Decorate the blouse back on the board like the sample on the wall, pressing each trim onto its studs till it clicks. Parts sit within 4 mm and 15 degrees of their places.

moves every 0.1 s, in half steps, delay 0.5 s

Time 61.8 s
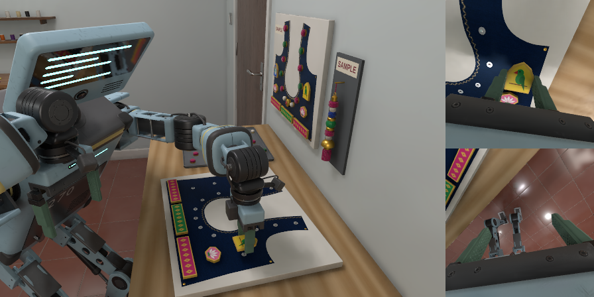C526 R426596374499600500463500407110e385568315 L510636395500600500522500402044e475588463

L500524500
L502528501
hold
L502512501
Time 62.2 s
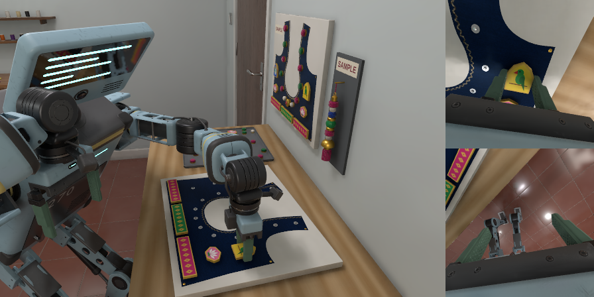C526 R426596374499600500463500407110e385568315 L509642395500600500522500402044e476592464

L500496500
L500494500
hold
L502492501
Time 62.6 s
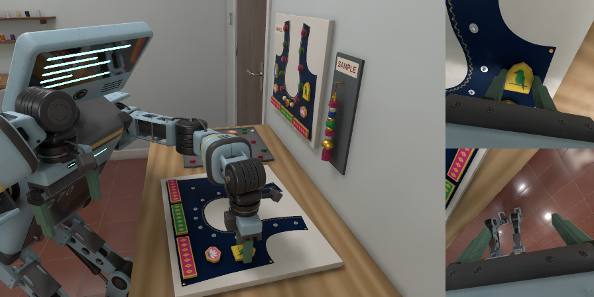C526 R425596375500600500463500407110e385568315 L509642395500600500522500402044e476593464

hold
L500492500500500500510
hold
hold
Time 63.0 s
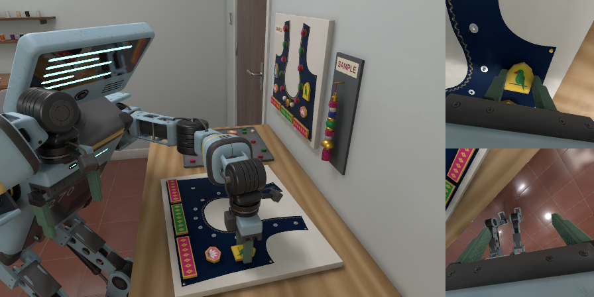C526 R426596374499600500463500407110e385568315 L509642395500600500522500402044e476592464

L500502500500500500500
L500500500
L500486500
L500470504500500500505
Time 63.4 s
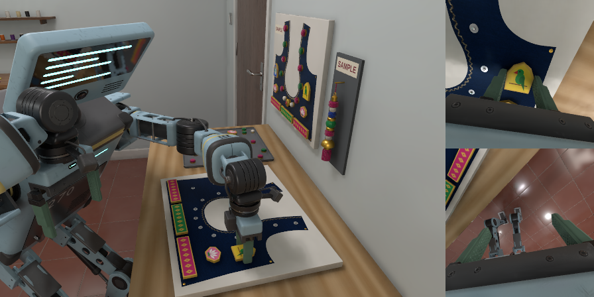C526 R426596374499600500463500407110e385568315 L509641395500600500522500402054e476592464

L500460526500496500500
L499460554500492500500
L501472582500490500500
L500488600499488502500
